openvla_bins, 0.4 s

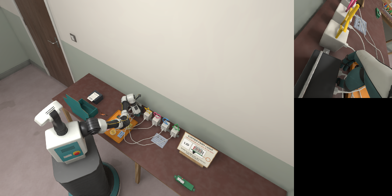R -112 166 1921, -18 53 83, 65 70 -31, 27, tips 15 25 124, 24 68 126, 6 68 125, -10 41 65, -22 39 59. Base. Camera 1617, 4 -65 -76

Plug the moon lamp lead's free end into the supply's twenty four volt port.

127 118 106 133 125 112 69 128 129 128 128 128 128 128 128 128 128 128 129 128 128 128 128 128 128
